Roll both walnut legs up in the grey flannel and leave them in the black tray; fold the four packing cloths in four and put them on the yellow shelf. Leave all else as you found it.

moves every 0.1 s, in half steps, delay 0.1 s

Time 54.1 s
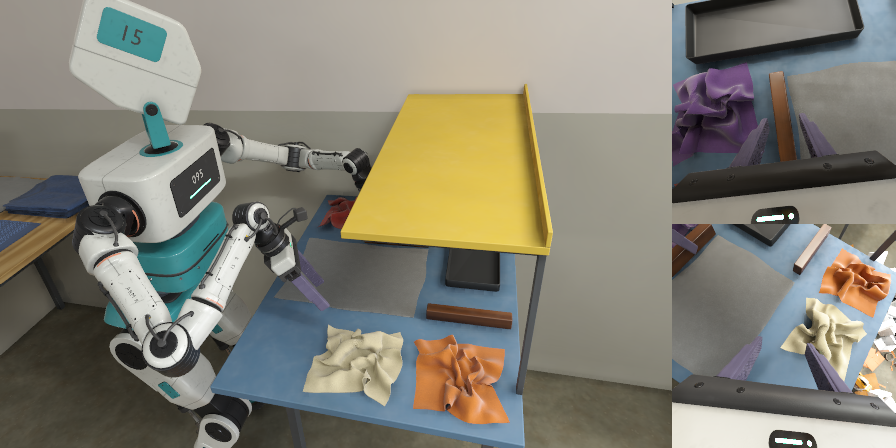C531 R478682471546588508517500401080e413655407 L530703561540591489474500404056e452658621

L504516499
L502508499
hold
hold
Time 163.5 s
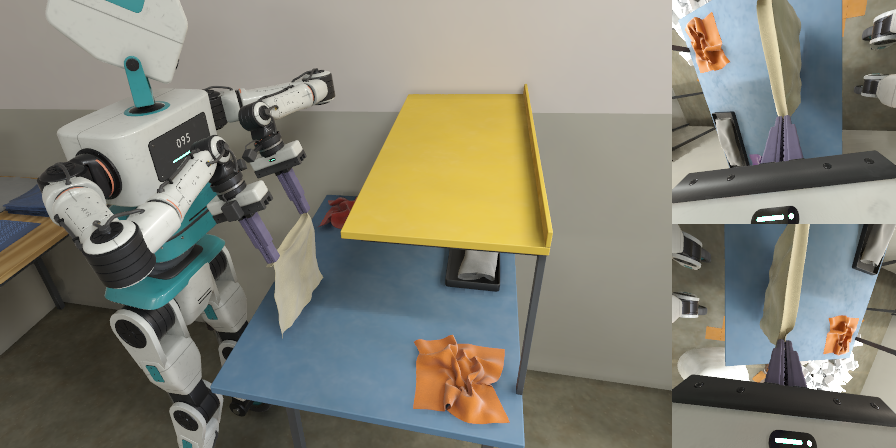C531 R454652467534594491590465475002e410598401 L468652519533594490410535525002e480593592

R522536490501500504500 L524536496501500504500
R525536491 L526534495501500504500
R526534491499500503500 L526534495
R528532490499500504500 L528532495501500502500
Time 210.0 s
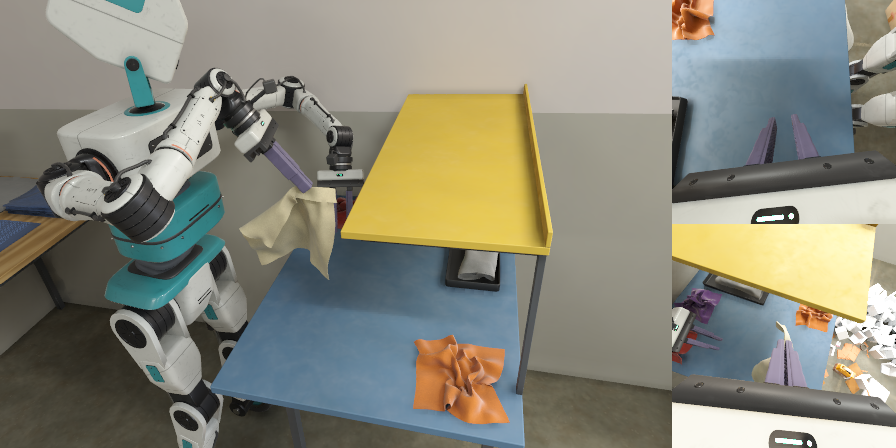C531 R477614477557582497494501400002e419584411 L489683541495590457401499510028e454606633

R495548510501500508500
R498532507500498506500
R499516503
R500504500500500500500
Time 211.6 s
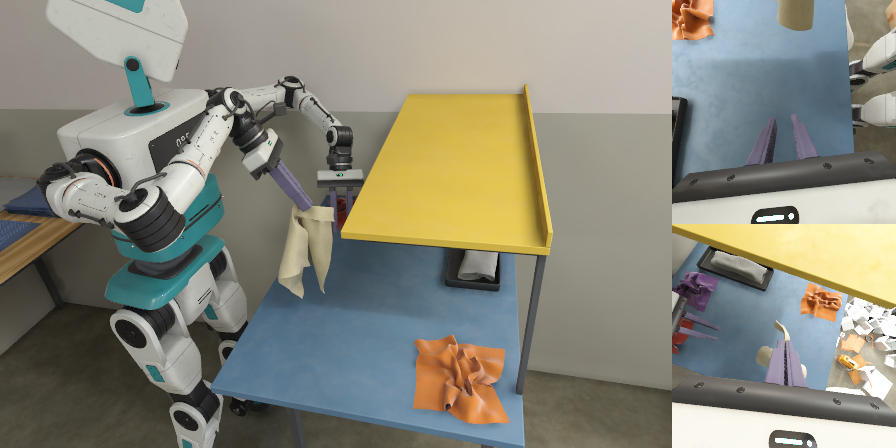C531 R475627480550587497494500400002e421589413 L489683541495590457401499510028e454606633

hold
hold
hold
hold
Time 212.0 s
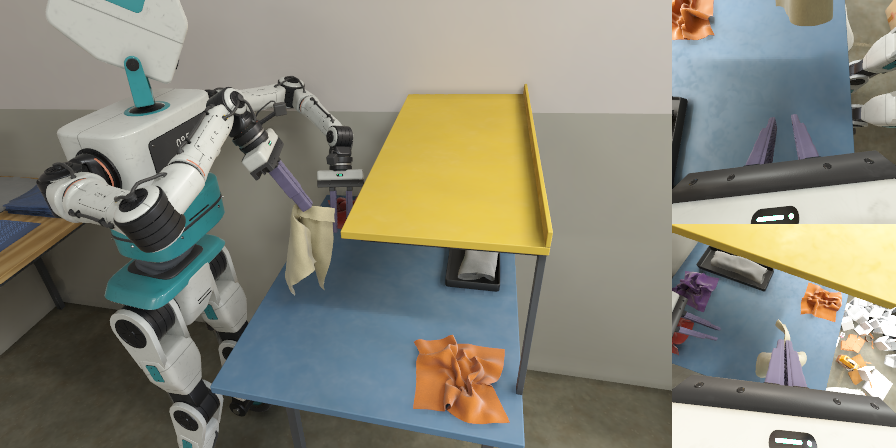C531 R475627480550587497494500400002e421589413 L489683541495590457401499510028e454606633

hold
hold
hold
hold
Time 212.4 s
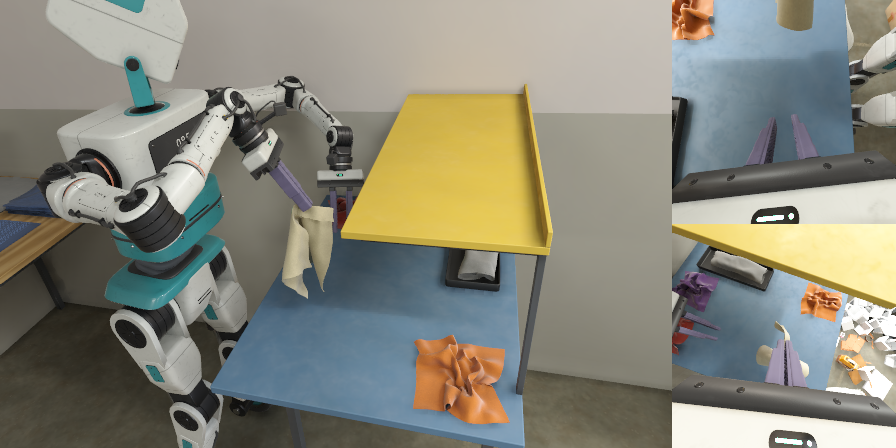C531 R475627480550587497494500400002e421589413 L489683541495590457401499510028e454606633

hold
hold
hold
hold
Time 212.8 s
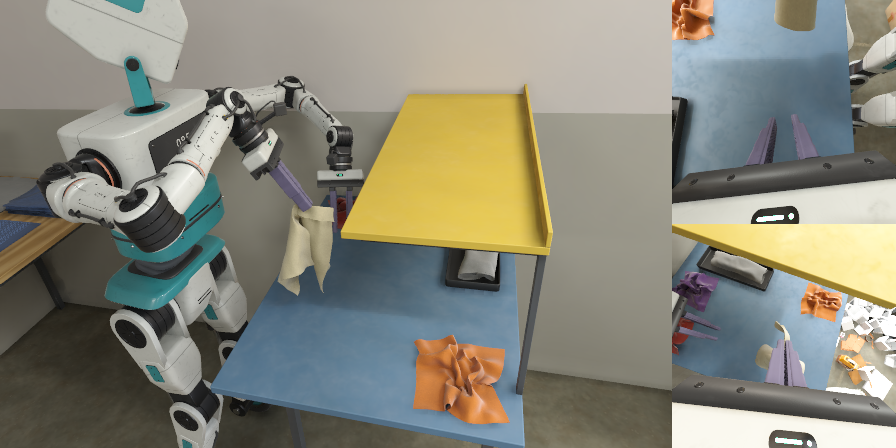C531 R475627480550587497494500400002e421589413 L489683541495590457401499510028e454606633

hold
hold
hold
hold
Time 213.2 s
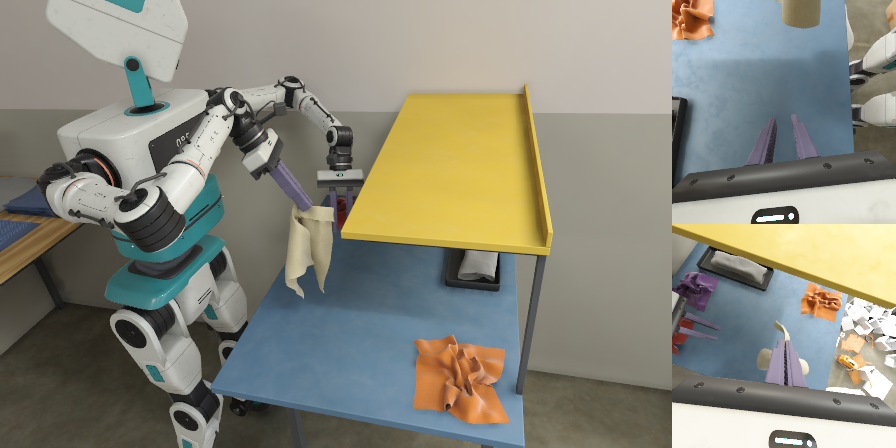C531 R475627480550587497494500400002e421589413 L489683541495590457401499510028e454606633

hold
hold
hold
R492502490500494500500
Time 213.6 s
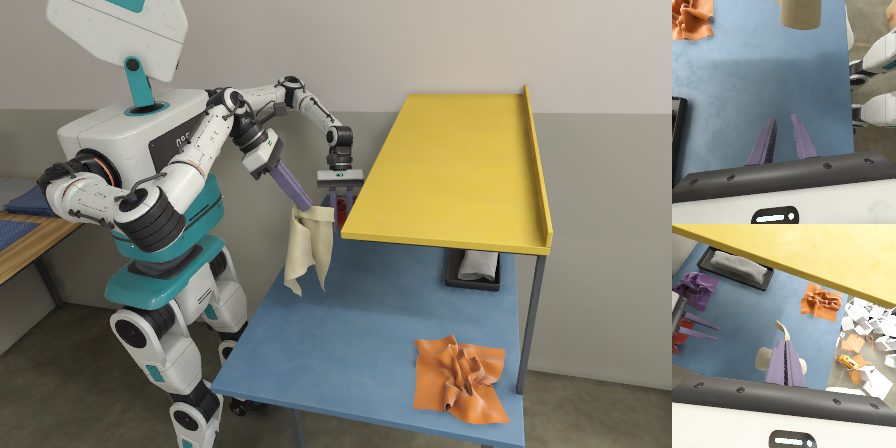C531 R475627480550587497494500400002e421589413 L489683541495590457401499510028e454606633

R485502480499488503500
R476502468499482504500
R474504462499476504500
R471508459499470504500
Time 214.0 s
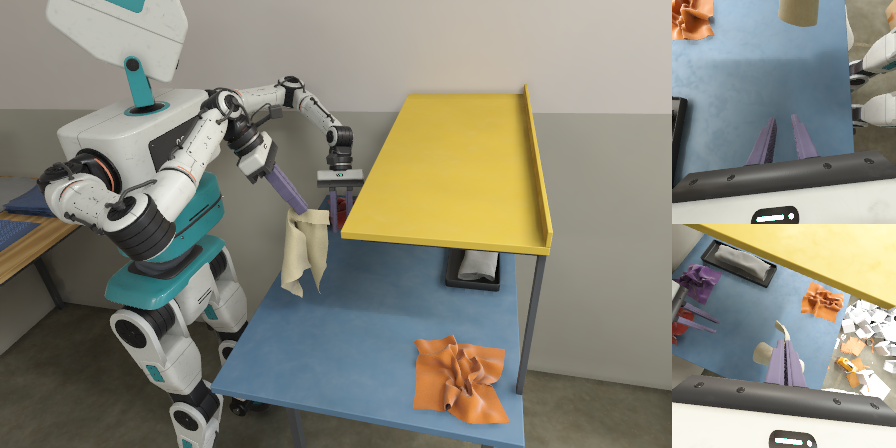C531 R472627476549587501502500400002e416591407 L489683541495590456401499510028e454606633

R468508458498470505500
R470510457498470505500e439514453
R473512461499468504500e439516460
R475516466499468504500e446518468
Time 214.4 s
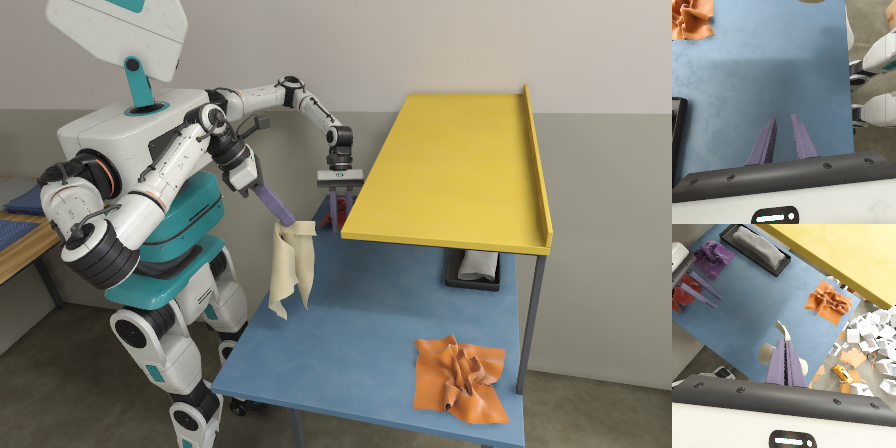C531 R466628468545589509522499402002e404595397 L489683541495590456401499510028e454606633

R478516467498470505500
R481516471498470505500
R484516474498468505500
R488520477496468506500
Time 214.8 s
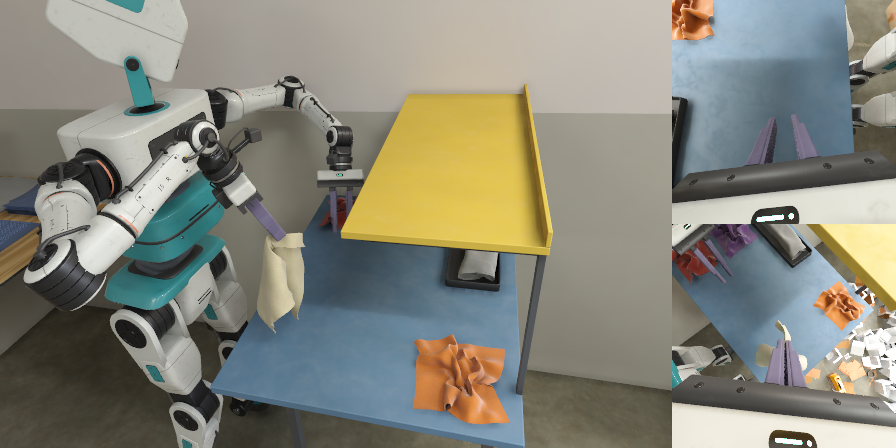C531 R461632460538590520547500412002e393599391 L489683541495590456401500510028e454606633

R490524476494470506500
R490528478494470508500
R491530480493470509500
R491534486492470507500
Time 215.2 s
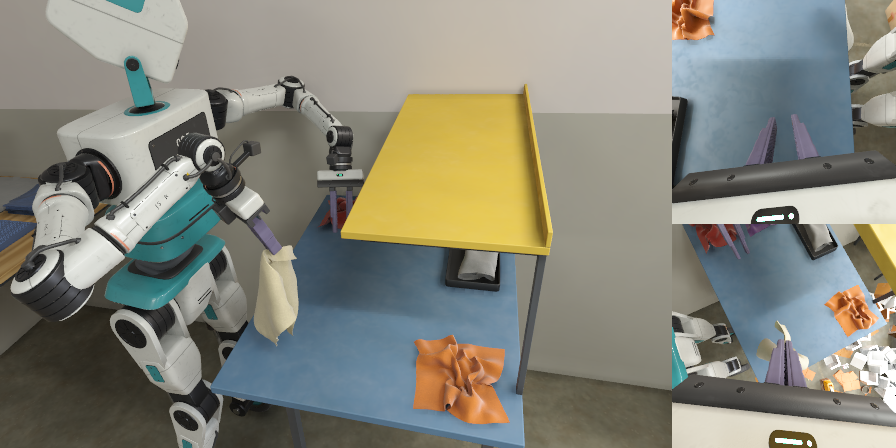C531 R458637455528593525566500425002e389601389 L489683541495590456401499510028e454606633

R493536492491472505500
R499536498495482504500
R504534505497492503500
R507534513
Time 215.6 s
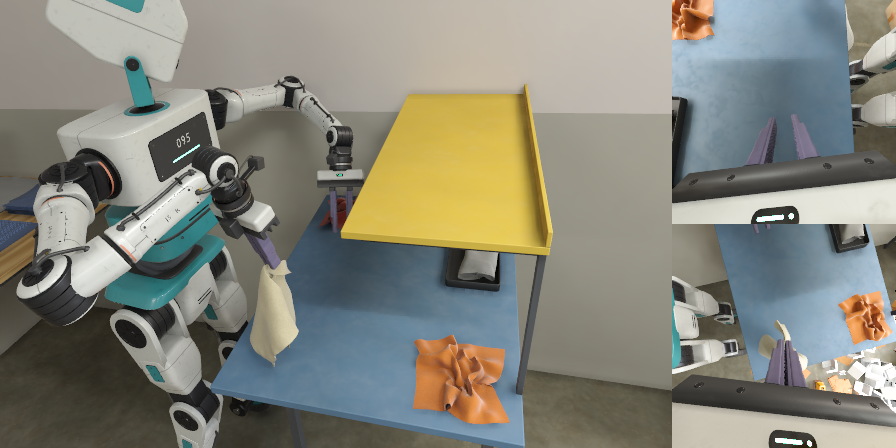C531 R457644453519595524579500438002e390604390 L489683541495590457401500510028e454606633

R512536521498498501500
R516538526498496501500
R519538531496496501500
R519538536
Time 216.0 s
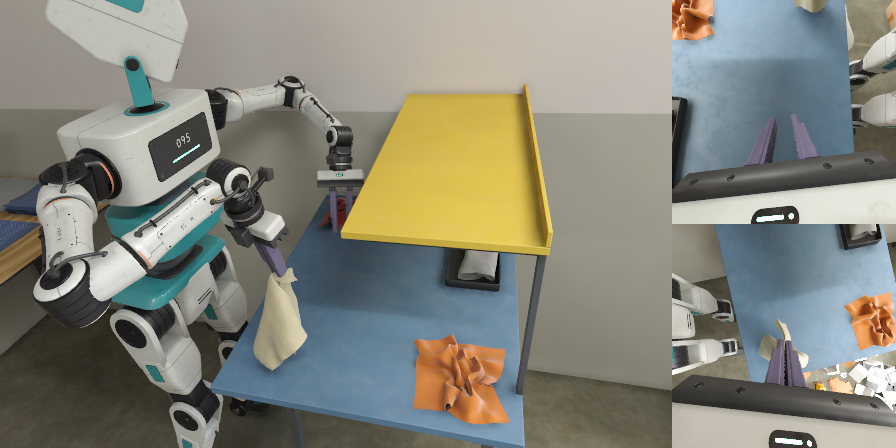C531 R459653457517596523581500441002e394608392 L489683541495590457401500510028e454606633

R520538540498498501500
R523536541498498501500e538510525
R525538542498498501500
R525538542498498501500
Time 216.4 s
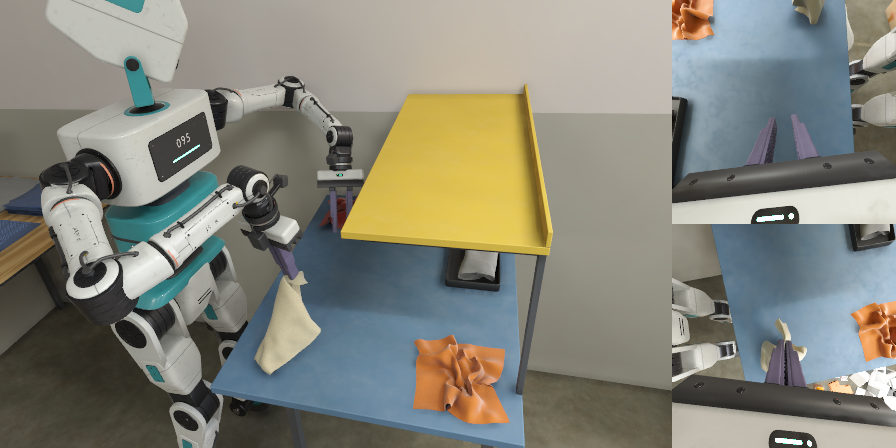C531 R464661465515596522582500443002e403611397 L489683541495590457401500510028e454606633

R523538541498496501500
R520538538498496501500
R519538536498498501500
R521536535
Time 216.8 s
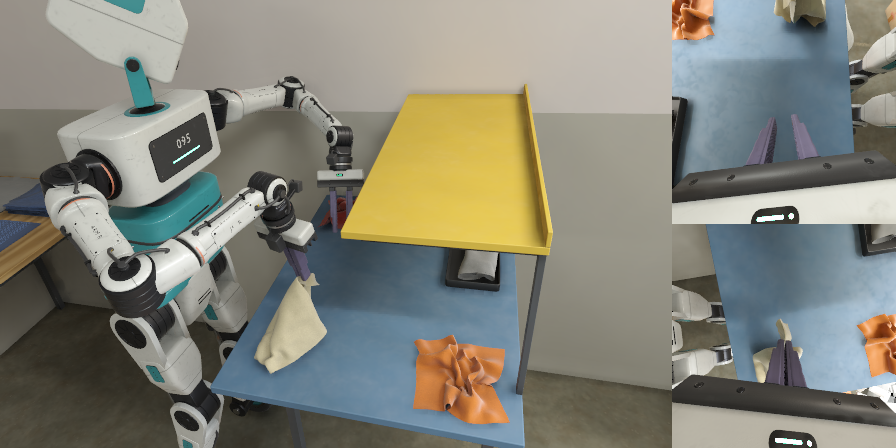C531 R469670474513597520583500444002e411615404 L489683541495590457401500510028e454606633

R521536535
R521538535
R521538535
R521538535
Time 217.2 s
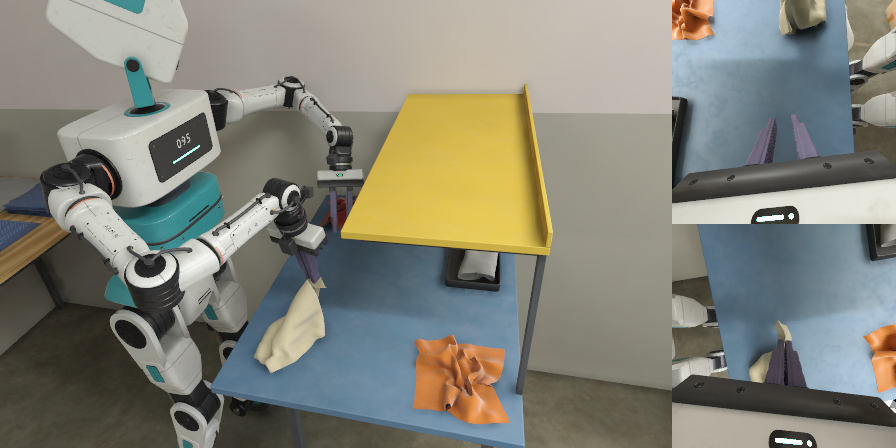C531 R473677481513597520583500445002e416619411 L489683541495590457401500510028e454606633

R521538537
R521538537
R519538536
R518536534
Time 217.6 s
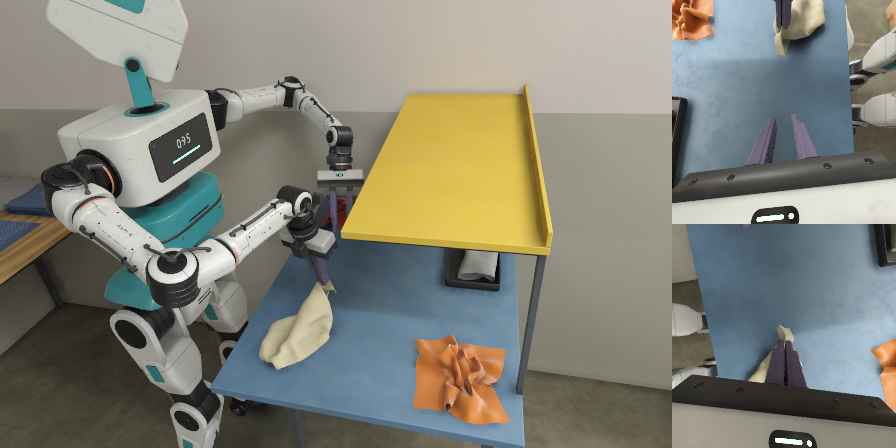C531 R477685489513597520583500445002e421623419 L489683541495590457401500510028e454606633

R520534533
R518534532
R517532530
R516528528e512504530
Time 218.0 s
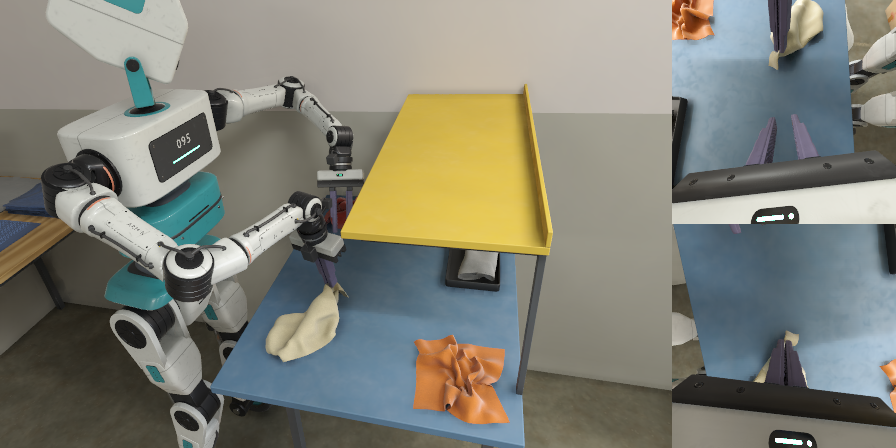C531 R482694497513597520583500445002e424627427 L489683541495590457401500510028e454606633

R513528525
R512526521
R509524520
R510518518
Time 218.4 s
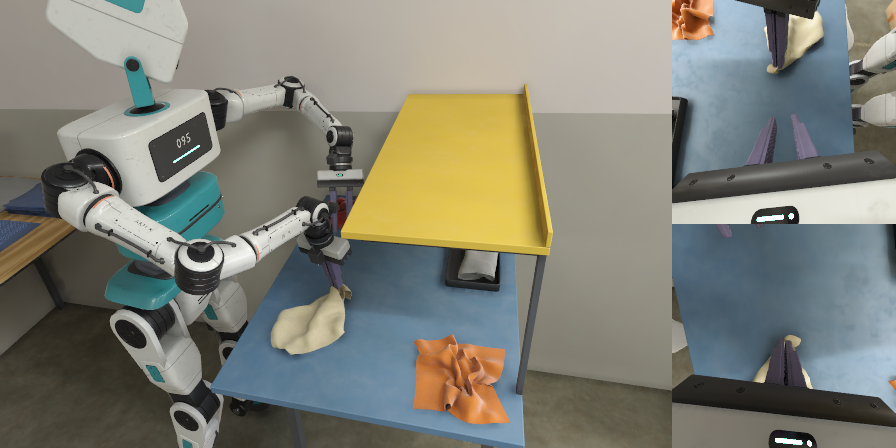C531 R485700503513597520583500444002e426628433 L489683541495590457401500510028e454606633

R509516514
R506512511
R502508506
R501504504
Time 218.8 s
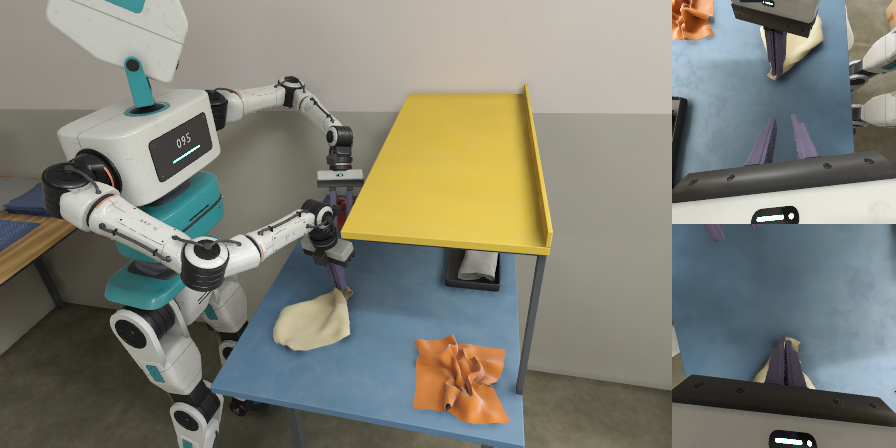C531 R487704506513597520583500445002e427630437 L489683541495590457401499510028e454606633

hold
hold
hold
R499490496
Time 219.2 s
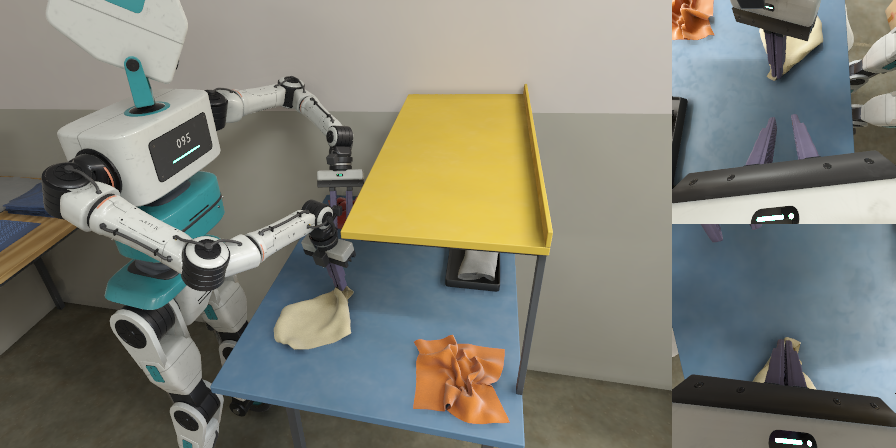C531 R487705506514597520583500445002e427630438 L489683541495590457401500510028e454606633

R497478492502498499500
R497466491
R497460486502500499500
R497452486504500499500
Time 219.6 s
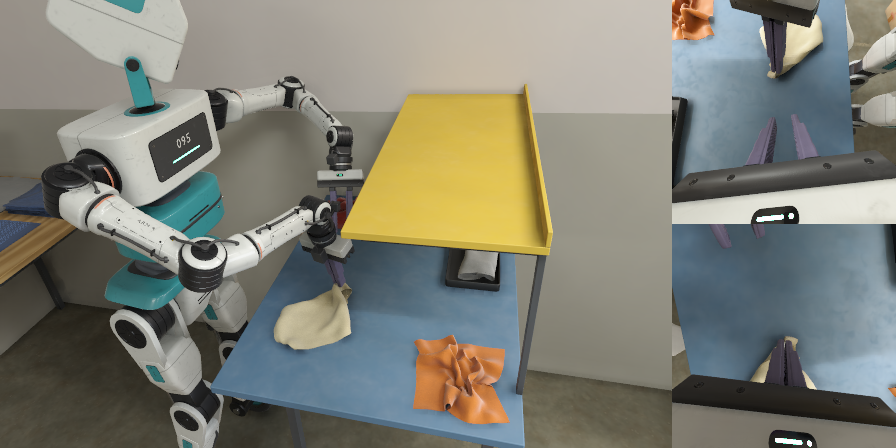C531 R486699505514597521584500445002e427629435 L489683541495590456401499510028e454606633

R495446487504500499500
R496444489504500499500
R499444490504498499500
R497444492504498499500
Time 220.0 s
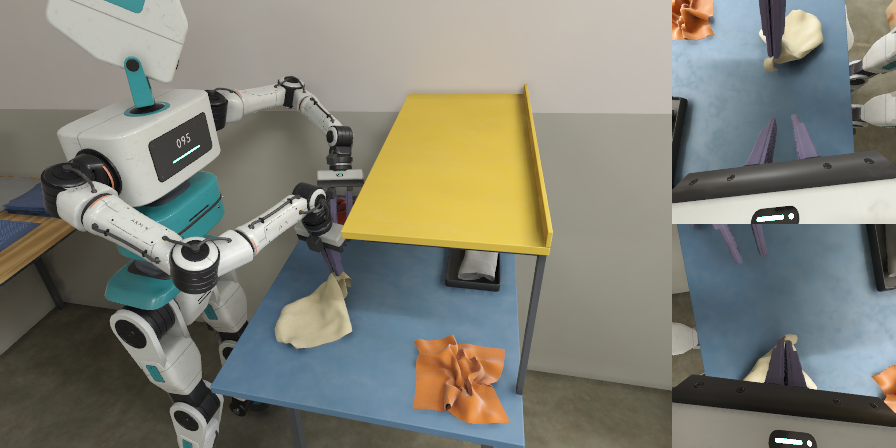C531 R486689502516596524583500445002e426625429 L489683541495590456401499510028e454606633

R498440494503500497500
R499438498503500497500e503468484
R500434500506500498500
R501426502508500497500
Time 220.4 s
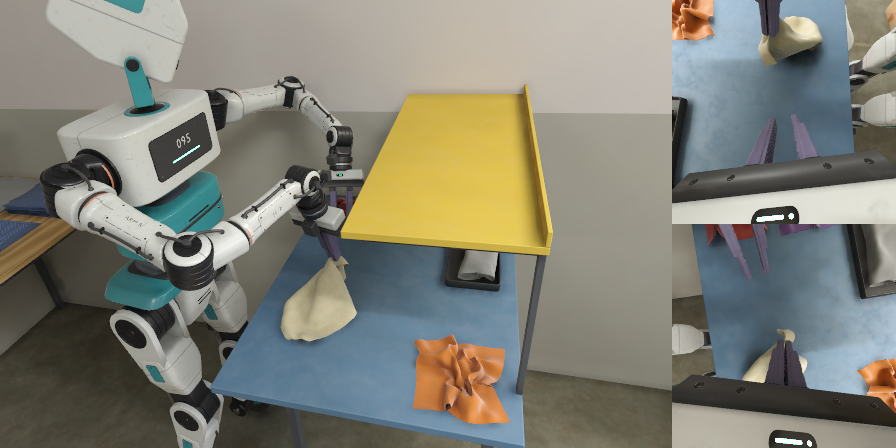C531 R485676501518595526584500445002e426619425 L489683541495590456401499510028e454606633

R501420502509498495500
R501416504509498495500
R501416504509500495500
R501422504509500495500
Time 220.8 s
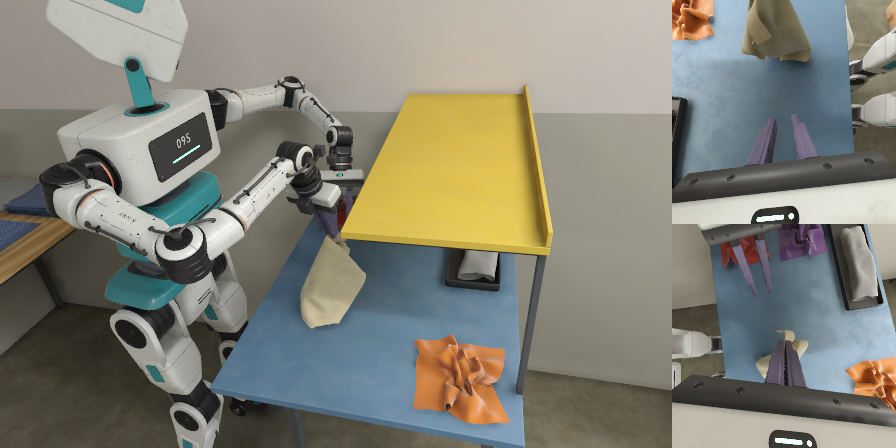C531 R486656501521592533584500445002e426613422 L489683541495590456401499510028e454606633

R499434503507500495500
R501450502507500495500
R500466500509500495500
R495486493
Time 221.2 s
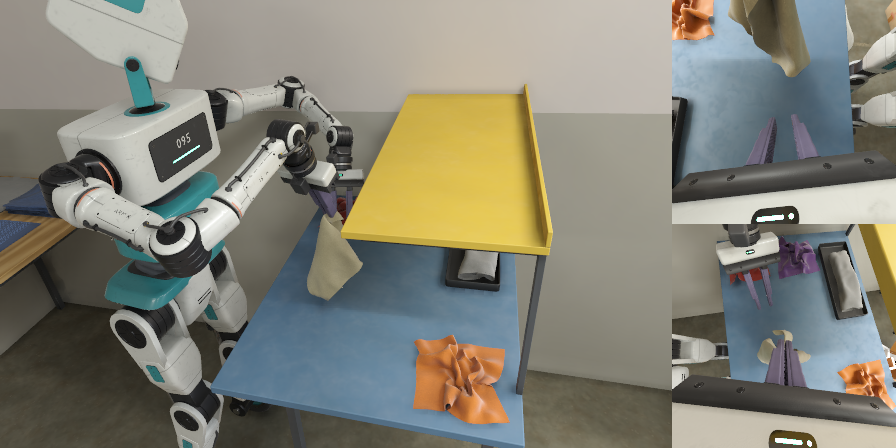C531 R486644502524590537584500445002e426608420 L489683541495590456401500510028e454606633

R492500488
R491508486
R492508488
R495506491
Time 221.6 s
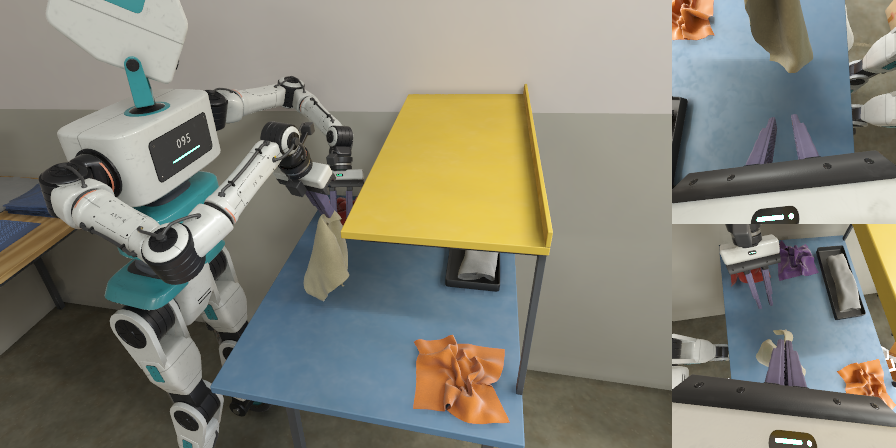C531 R484643499526588539584500445002e424609417 L489683541495590456401499510028e454606633

R499502496
hold
hold
hold
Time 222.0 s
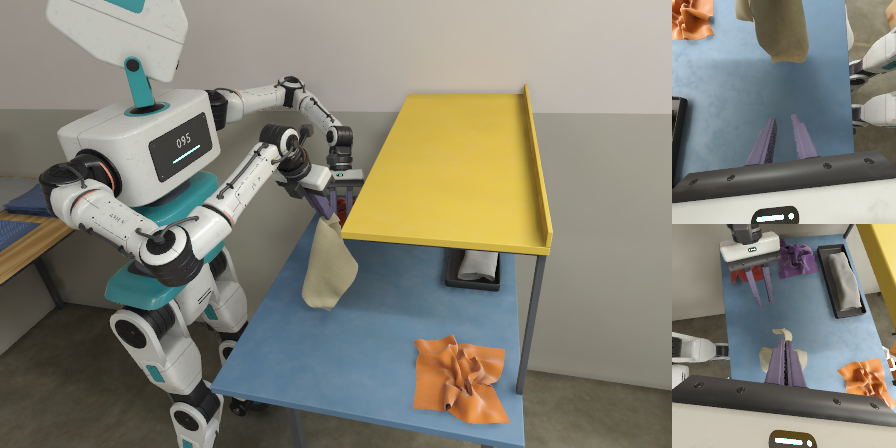C531 R484643499526588539584500445002e423610416 L489683541495590456401499510028e454606633

hold
hold
hold
hold
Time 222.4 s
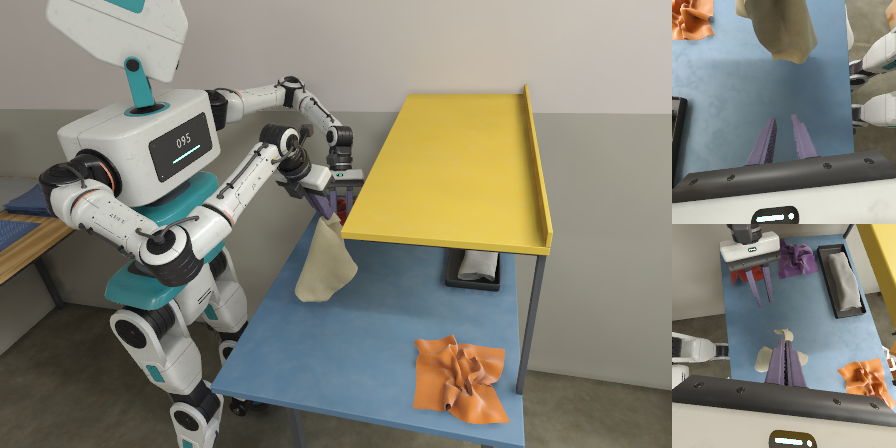C531 R484643499526588539584500445002e423610416 L489683541495590457401499510028e454606633

R496506495
R492514490498500501500
R490522484497500503500
R488526479495500504500
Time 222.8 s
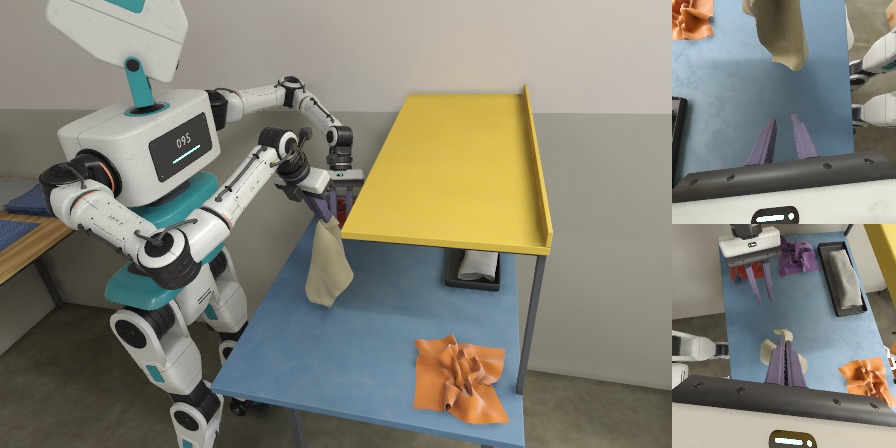C531 R482645497525589539584500445002e422611416 L489683541495590456401499510028e454606633

R485532476493498505500e488500485
R483534474493498505500e486504484
R481536471493500505500
R481538469493500505500
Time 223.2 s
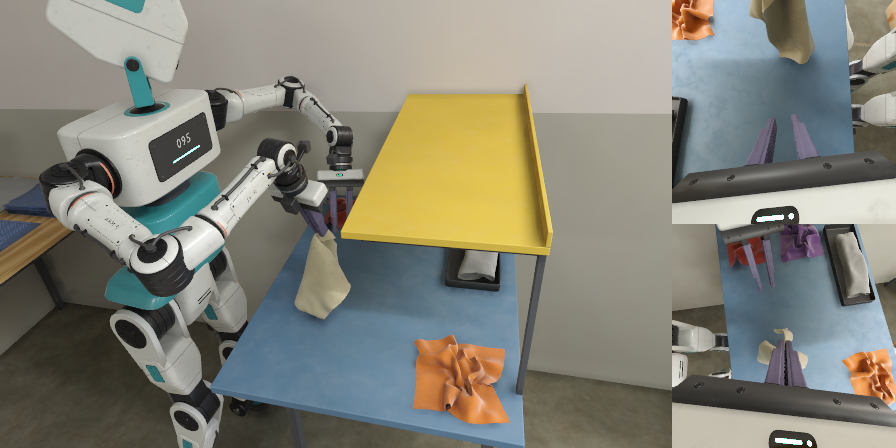C531 R480651493523591535584500446002e420612413 L489683541495590456401499510028e454606633

R482538468493500505500
R481540469491500505500
R481540469491500505500
R480540467493500505500
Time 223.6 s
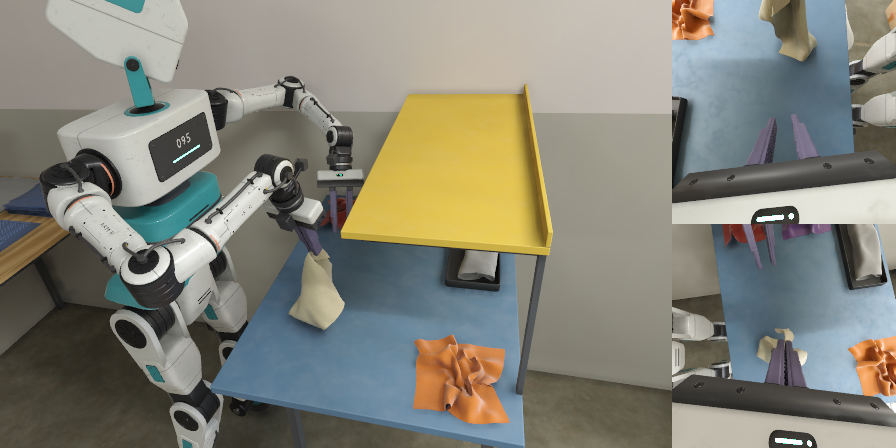C531 R475661485519594529584500445002e416615409 L489683541495590456401499510028e454606633

R477542466493500505500
R477542466491500505500
R480540467491500505500
R480540467492500507500
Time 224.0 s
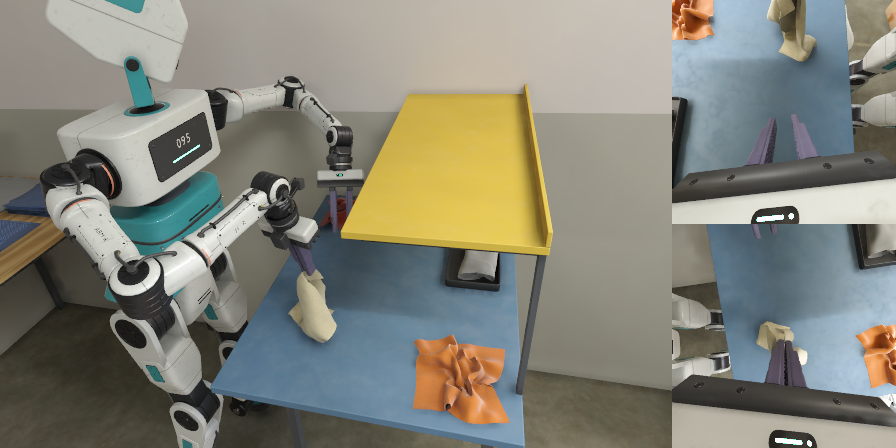C531 R470670477516596524584500445002e411617406 L489683541495590456401499510028e454606633

R479540465494500506500
R479540465493500505500
R477542466493498505500
R479542463491500505500
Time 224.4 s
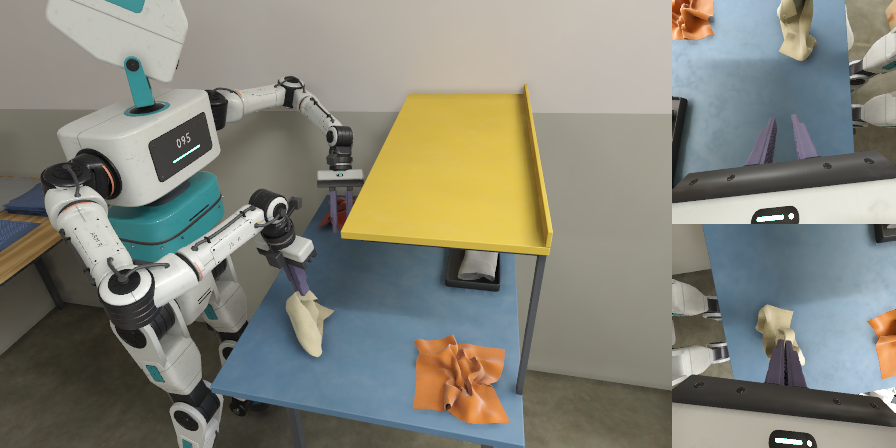C531 R466679470512597519584500445002e407620403 L489683541495590456401499510028e454606633

R478542461491500505500
R476542462493500505500
R477540464493500505500
R479540465493500505500e484502491
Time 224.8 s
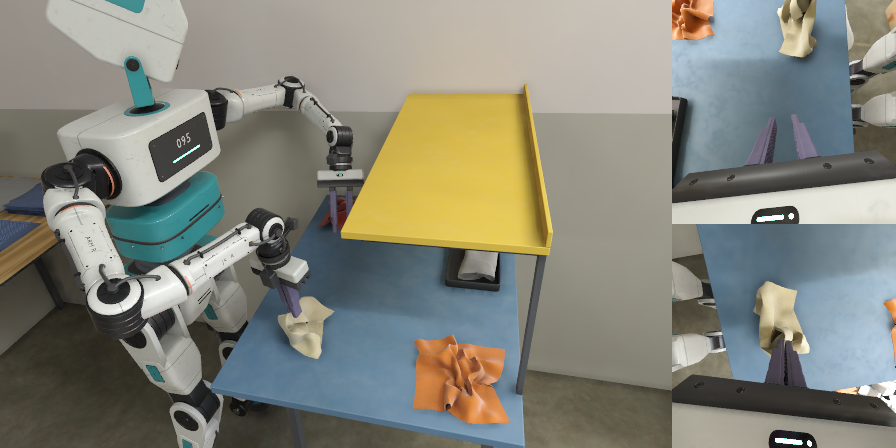C531 R461688462508599514584500445002e402622400 L489683541495590456401499510028e454606633

R481538464491500505500
R482536466491500505500
R481534471493500505500
R482530472493500505500
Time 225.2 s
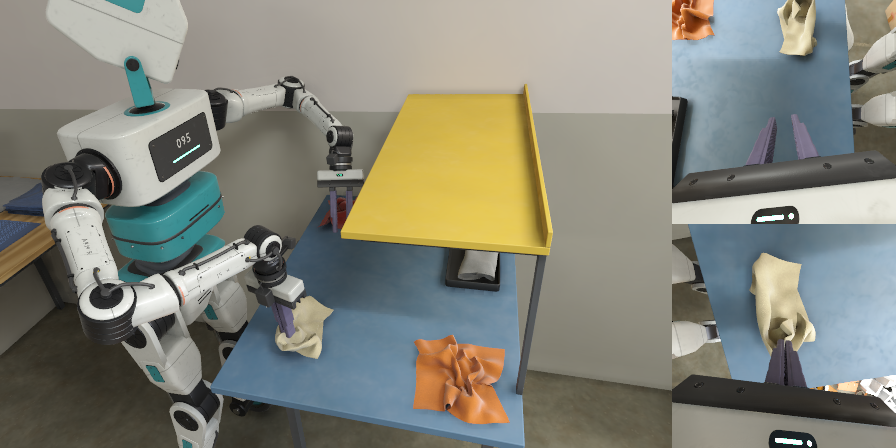C531 R457696454505600508584500445002e399623399 L489683541495590456401500510028e454606633

R485528476
R488526479496500501500
R490522482496500501500
R490518484
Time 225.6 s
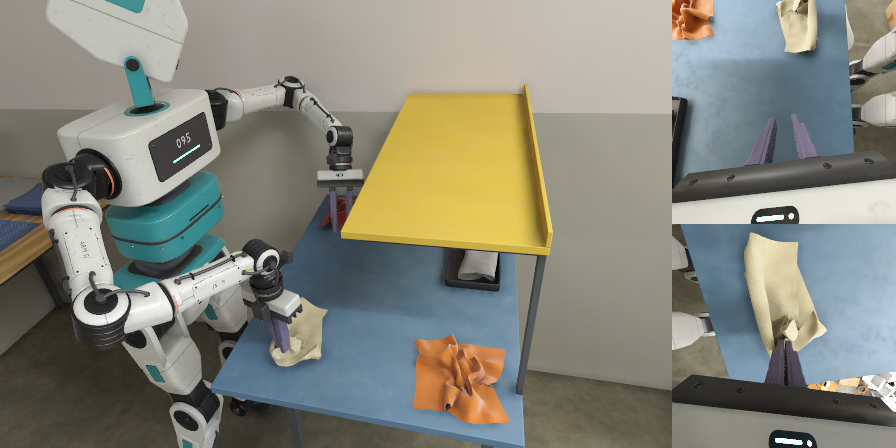C531 R453702449503600504584500445002e396625398 L489683541495590457401500510028e454606633

R494512489498498501500
R495508493
R499504498498500501500
hold
